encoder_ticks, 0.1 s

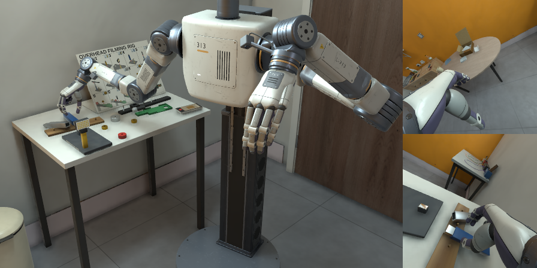R joints -16 34 98 65 -127 88 118, 87 -772 71, 12 6 -99, 89 -45 9, 37, tips 15 21 125, 24 73 125, 6 73 126, -10 40 66, -21 39 59. L joints 69 64 -34 112 70 -99 35, 520 347 433, 0 0 -100, -100 0 0, 96, tips 15 12 123, 21 -106 124, 4 -106 125, -13 -107 122, -28 -104 102. Torso joints 712. Base. Camera 1275 678 841, -76 -48 -45, -54 84 0
1861,2436,3159,2789,600,3046,3387,37,15,21,125,24,73,125,6,73,126,-10,40,66,-21,39,59,2830,2779,1666,3322,2845,925,2441,96,15,12,123,21,-106,124,4,-106,125,-13,-107,122,-28,-104,102,712,0,0,2048

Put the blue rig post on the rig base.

1846,2464,3130,2756,579,3054,3383,37,15,21,125,24,73,126,6,73,126,-10,40,67,-21,39,60,2829,2780,1666,3322,2845,926,2441,96,15,12,123,21,-106,124,4,-106,125,-13,-107,122,-28,-104,102,712,0,0,2048
